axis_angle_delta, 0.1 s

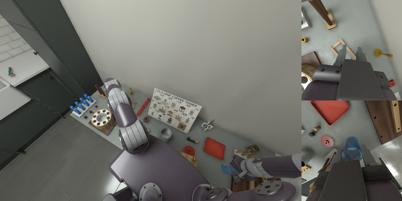R 311 -304 240, 0 0 -100, -24 -97 0, 58. L 310 776 149, 20 46 -86, 92 -39 0, 33. Base. Head 39 54. Camera 0 45 960, 45 36 -81, 63 -78 0

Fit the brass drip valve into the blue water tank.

right position: 0.0 0.1 0.1; rotation: -0.81 0.41 0.42 0.1; gripper: 5.4
left position: 0.0 0.0 0.0; rotation: -0.09 0.99 -0.13 0.1
base: -3.2 2.3 -6.2
head: -0.1 0.0
